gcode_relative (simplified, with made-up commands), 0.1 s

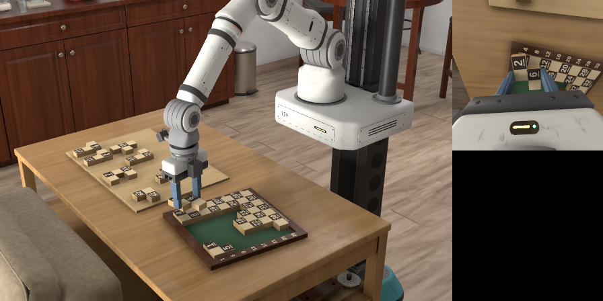R 670 148 69, -1 0 -100, -99 -17 1, 55. Base. Camera 1390 1277 835, -54 -72 -43, -80 60 -2

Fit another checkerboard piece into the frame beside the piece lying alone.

G91 G1 X3.2 Y25.7 Z-3.5 A0.2 B0.0 C-4.1 S45.5
